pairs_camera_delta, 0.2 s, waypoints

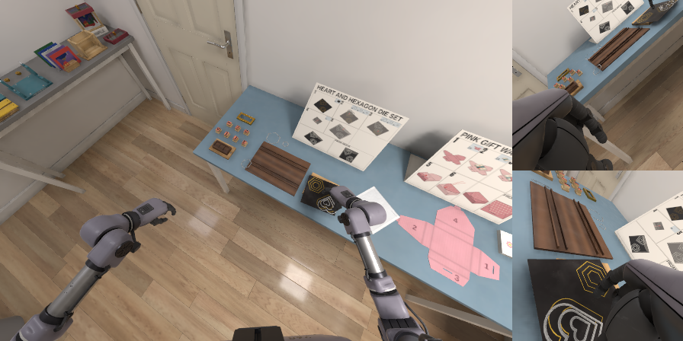R 346 139 802, -1 40 92, -28 -88 38, 47, tips 15 4 124, 24 89 125, 5 43 74, -11 40 66, -27 38 59. L -349 180 679, 0 41 91, -60 73 -32, 9, tips 15 -29 124, 22 -63 126, 5 -43 74, -11 -40 66, -27 -37 59. Base. Head -3 66. Camera 831, 0 -41 -91

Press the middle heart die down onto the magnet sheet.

R: position x=+0 y=+2 z=+5 rotation rx=+0.1 ry=+0.1 rz=+0.0 grip=-1 thumb thumb_x=+0 thumb_y=+0 thumb_z=+0 index index_x=+0 index_y=+0 index_z=+0 middle middle_x=+0 middle_y=+0 middle_z=+0 ring ring_x=+0 ring_y=-1 ring_z=+0 little little_x=+0 little_y=+0 little_z=+0 | L: position x=+1 y=+0 z=+0 rotation rx=-0.1 ry=+0.3 rz=+0.2 thumb thumb_x=+0 thumb_y=+0 thumb_z=+0 index index_x=+0 index_y=+0 index_z=+0 middle middle_x=+0 middle_y=+0 middle_z=+0 ring ring_x=+0 ring_y=+0 ring_z=+0 little little_x=+0 little_y=-1 little_z=-1 | base forward=+0 left=-1 turn_left=+0.0 | head pan=-0.1 tilt=+0.0
